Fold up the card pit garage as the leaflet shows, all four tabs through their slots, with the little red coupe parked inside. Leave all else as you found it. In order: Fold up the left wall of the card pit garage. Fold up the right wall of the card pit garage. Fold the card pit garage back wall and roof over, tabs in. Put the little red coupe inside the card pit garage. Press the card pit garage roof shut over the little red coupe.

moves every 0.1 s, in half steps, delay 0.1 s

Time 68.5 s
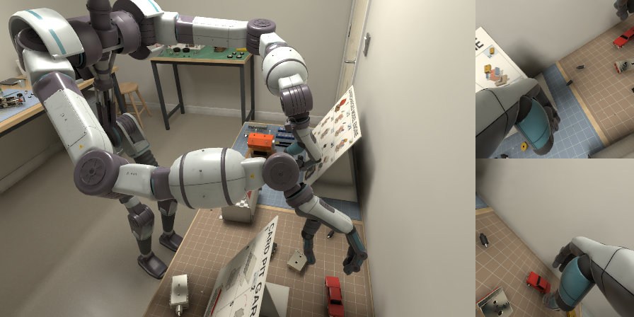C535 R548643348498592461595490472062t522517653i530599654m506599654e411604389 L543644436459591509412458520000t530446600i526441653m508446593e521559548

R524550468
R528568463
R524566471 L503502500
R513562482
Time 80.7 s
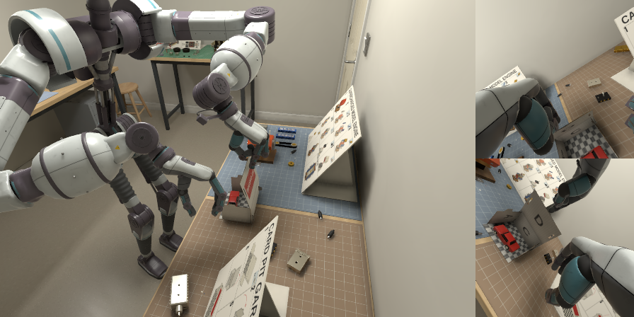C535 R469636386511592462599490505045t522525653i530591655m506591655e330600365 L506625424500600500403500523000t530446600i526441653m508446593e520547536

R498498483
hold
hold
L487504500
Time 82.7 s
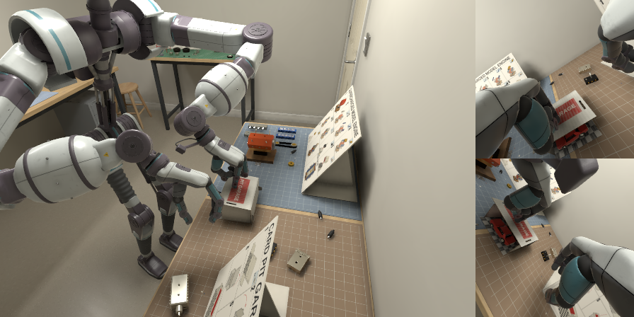C535 R468636380513592463599489508045t522525653i530591655m506591655e326596364 L491648427509600498403509522000t530446600i526440654m508446593e517560527

L500510500
L500508500i500501500
hold
hold
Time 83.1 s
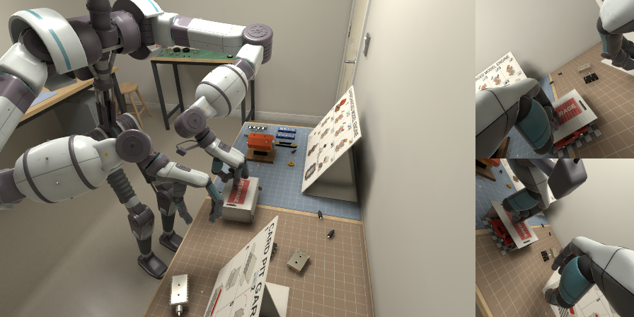C535 R468635380513592463599489508045t522525653i530591655m506591655e326596364 L491649427509600498403509522000t530446600i526440654m508446593e517561527

hold
L496452505i500501500e505466504
L490400513e510438513
L480372527e510426523
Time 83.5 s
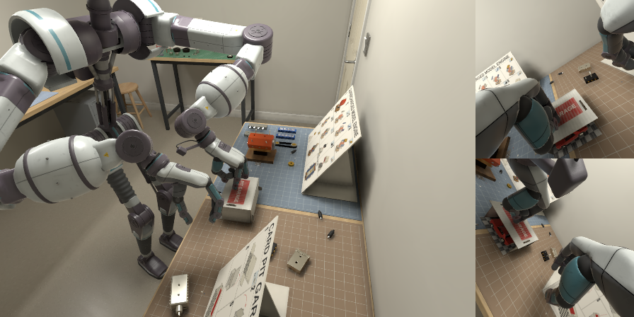C535 R468636380513592463599489508045t522525653i530591655m506591655e326596364 L491647427508600498403509522000t530446600i526440654m508446593e517560527

L465388544e510438527
L466410542e508450523
L473436532e504464515
L487466518
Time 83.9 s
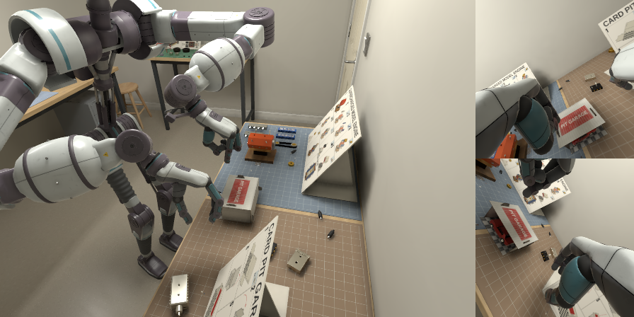C535 R468635381513592463599489508045t522525653i530591655m506591655e326596364 L486624434509600497403509522000t530446600i526441654m508446593e519547533

hold
hold
hold
hold
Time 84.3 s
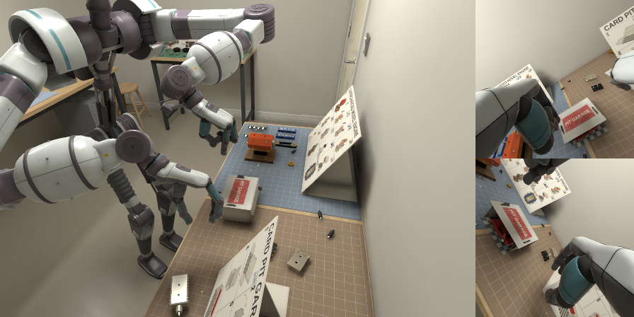C535 R468636380513592463599489508045t522525653i530591655m506591655e326596364 L484620436508600498403509522000t530446600i526441654m508446593e519544534

hold
hold
hold
hold
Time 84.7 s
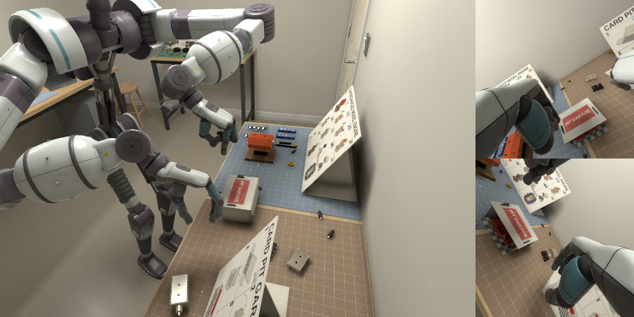C535 R468635380513592463599489508045t522525653i530591655m506591655e326596364 L484619436509600498403509522000t530446600i526441654m508446593e519544534

hold
hold
hold
hold
